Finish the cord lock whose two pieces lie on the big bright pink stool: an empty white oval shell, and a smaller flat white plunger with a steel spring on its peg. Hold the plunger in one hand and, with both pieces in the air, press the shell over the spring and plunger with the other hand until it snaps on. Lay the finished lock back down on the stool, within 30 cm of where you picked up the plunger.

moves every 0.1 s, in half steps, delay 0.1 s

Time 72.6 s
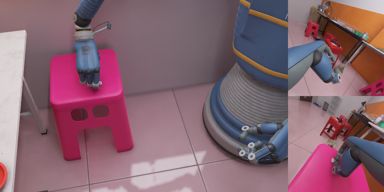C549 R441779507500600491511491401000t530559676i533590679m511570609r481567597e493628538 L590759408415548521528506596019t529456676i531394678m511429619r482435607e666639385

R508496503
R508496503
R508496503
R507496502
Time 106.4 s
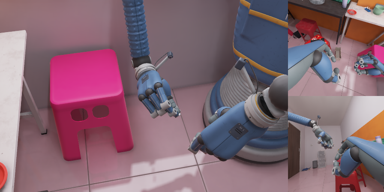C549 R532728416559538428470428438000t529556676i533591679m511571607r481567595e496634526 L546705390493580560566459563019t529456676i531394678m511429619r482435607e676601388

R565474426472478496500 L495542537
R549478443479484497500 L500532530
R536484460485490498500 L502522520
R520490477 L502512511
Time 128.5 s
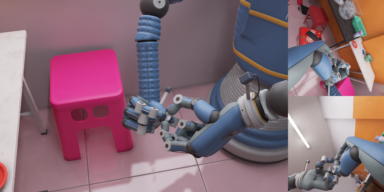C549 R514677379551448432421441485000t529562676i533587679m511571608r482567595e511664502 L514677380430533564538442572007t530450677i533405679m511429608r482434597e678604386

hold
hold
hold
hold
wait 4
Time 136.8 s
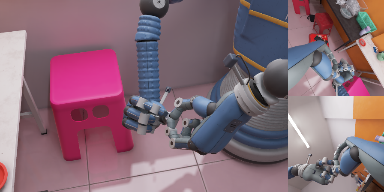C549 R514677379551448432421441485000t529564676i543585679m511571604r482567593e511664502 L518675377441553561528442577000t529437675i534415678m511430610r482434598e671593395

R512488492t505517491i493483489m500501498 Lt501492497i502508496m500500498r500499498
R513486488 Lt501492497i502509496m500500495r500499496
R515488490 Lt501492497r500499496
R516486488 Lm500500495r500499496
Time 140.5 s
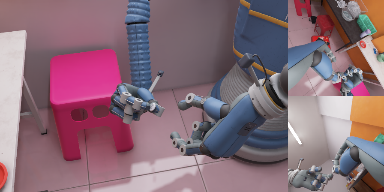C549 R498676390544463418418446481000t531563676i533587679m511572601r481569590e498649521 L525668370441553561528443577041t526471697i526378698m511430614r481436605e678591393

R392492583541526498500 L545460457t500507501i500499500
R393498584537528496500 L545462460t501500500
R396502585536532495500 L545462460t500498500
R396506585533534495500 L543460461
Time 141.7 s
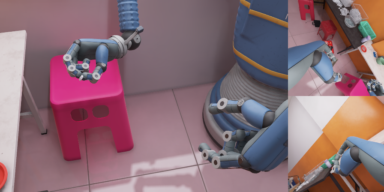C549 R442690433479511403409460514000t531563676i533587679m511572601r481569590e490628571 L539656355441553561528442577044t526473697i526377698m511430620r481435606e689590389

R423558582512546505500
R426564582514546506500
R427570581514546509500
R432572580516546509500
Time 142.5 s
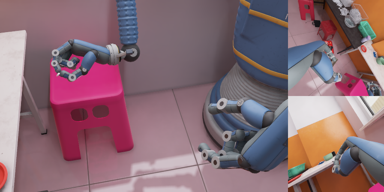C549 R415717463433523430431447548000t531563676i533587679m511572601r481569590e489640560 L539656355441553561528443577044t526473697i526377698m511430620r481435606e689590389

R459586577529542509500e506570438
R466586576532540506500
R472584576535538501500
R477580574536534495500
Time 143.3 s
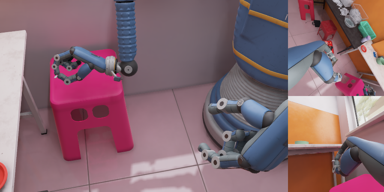C549 R405747492416547474446429546000t530563676i533587679m511572601r481569590e490651551 L539656355441553561528443577044t526473697i526377698m511430620r481435606e689590389

R507546550533516465500
R509540543531514462500
R512536538528510459500
R512532532524508457500e496468528
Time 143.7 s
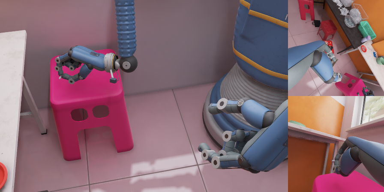C549 R407757501427568491435434538000t529563676i533587679m511572601r481569590e489646554 L539656355441553561528442577044t526473697i526377698m511430620r481435606e689590389

R514528528520506456500e497468532 Le486514496
R513526523517506453500e498470531
R513524518514506453500e499474525
R512524513510506451500e499478520
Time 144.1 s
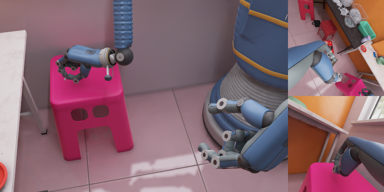C549 R410764505448585502420451534000t529563676i533587679m511572601r481569590e489640561 L539656355441553561528443577044t526473697i526377698m511430620r481435606e689590388

R513526512507506451500
R511524506503506452500
R510524502497506452500
R507524499493508456500
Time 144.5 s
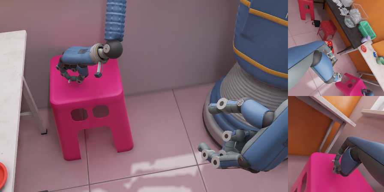C549 R413770507476597506410475537000t529563676i533587679m511572601r481569590e489636565 L539656355441553561528443577044t526473697i526377698m511430620r481435606e689590388

R504518496491508463500
R504514496492506473500
R503506497494504484500
hold
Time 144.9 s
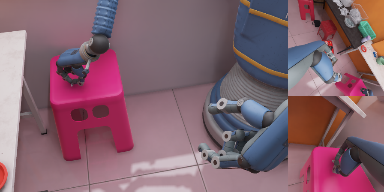C549 R415774506496600502409495541000t529563676i533587679m511572601r481569590e489636566 L539656355441553561528443577044t526473697i526377698m511430620r481435606e689590388

hold
hold
hold
hold
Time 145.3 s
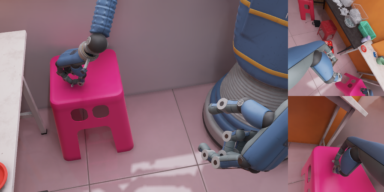C549 R415774506496600501409496542000t529563676i533587679m511572601r481569590e489636567 L539656355441553561528442577044t526473697i526377698m511430620r481435606e689590388

R501496501
hold
R500496503
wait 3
R503496500
R503498500
R503502500t500504499i501494497
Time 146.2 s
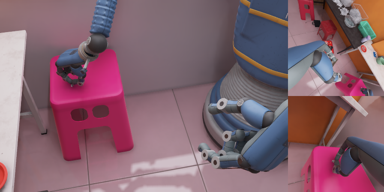C549 R415775506496600501409496542000t529563676i533587679m511572601r481569590e489636567 L539656355441553561528442577044t526473697i526377698m511430620r481435606e689590388

R501502501
R501504501
R501502501
R503502500t501504498
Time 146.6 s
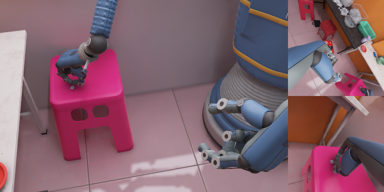C549 R414776506496600501409496542000t529564676i534585678m511572601r481569590e489637566 L539656355441553561528443577044t526473697i526377698m511430620r481435606e689590388

hold
R503498500
R501498501
hold
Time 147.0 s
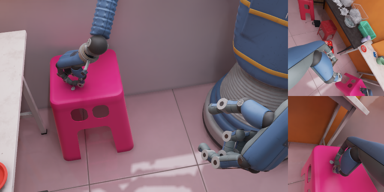C549 R415777506496600501409496542000t530564676i534585678m511572601r481569590e489637565 L539656355441553561528443577044t526473697i526377698m511430620r481435606e689590388

hold
Rt500501500i500499500m500500501r500499501
Rm500499504r500498503
Rt500501499m500498506r500498505
Rt500501499m500499506r500498505
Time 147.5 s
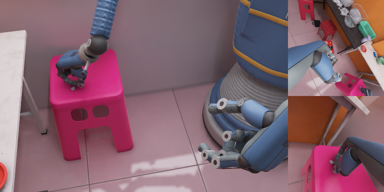C549 R414777506496600501409496542000t529563676i533585679m511571605r482567593e489637565 L539656355441553561528442577044t526473697i526377698m511430620r481435606e689590388

R501492501i500499499
R501480501t500495500i499506500m500500503r500499504
R503464500t500482502i498519502m500498506r500499507
R505442503t500475503i497526502m500498507r500499509
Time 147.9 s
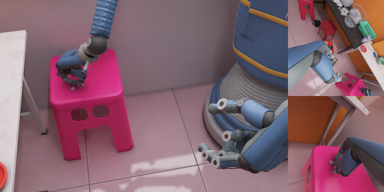C549 R414775506496600501409495542000t529556676i532593679m511570611r482566599e489636566 L539656355441553561528442577044t526473697i526377698m511430620r481435606e689590388

R510424505501500501500t500480502m500500504r500499507
R516416509504500507500t500490500i499510499m499501506
R525416513506500510500
R532418517508500515500
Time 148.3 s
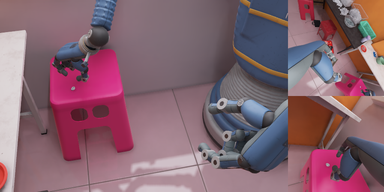C549 R416762507492600503409491541029t529537678i530613680m510570619r482565606e489630573 L539656355441553561528442577044t526473697i526377698m511430620r481435606e689590388

R534422520508500515500e504482529
R533430522509500513500
R529440517508500512500
R522454513507502507500
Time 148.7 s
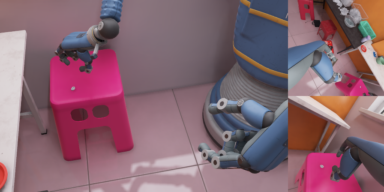C549 R421750511482598506410481540029t529537678i530613679m510570619r482565606e491627581 L539656355441553561528442577044t526473697i526377698m511430620r481435606e689590388

R516466509504502504500
hold
R504490504503500500500
hold
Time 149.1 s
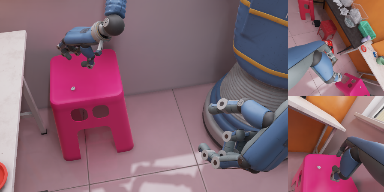C549 R423746512480598508411479541029t529537678i530614679m510570619r482565606e491625582 L539656355441553561528442577044t526473697i526377698m511430620r481435606e689590388

hold
hold
hold
hold
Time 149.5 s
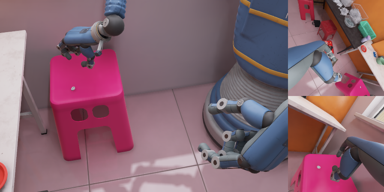C549 R423746512480598509411479540029t529537678i530614679m510570619r482565606e491625582 L539656355441553561528442577044t526473697i526377698m511430620r481435606e689590388

hold
hold
hold
hold
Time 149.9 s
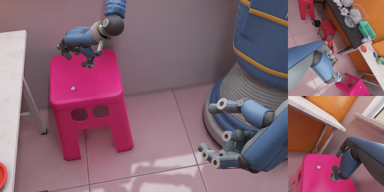C549 R423746512480598509411479540029t529537678i530614679m510570619r482565606e491625582 L539656355441553561528443577044t526473697i526377698m511430620r481435606e689590388

hold
hold
hold
hold
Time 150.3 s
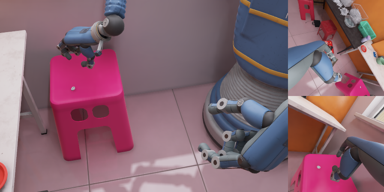C549 R423746512480598509411479540029t529537678i530614679m510570619r482565606e491625582 L539656355441553561528443577044t526473697i526377698m511430620r481435606e689590388

done
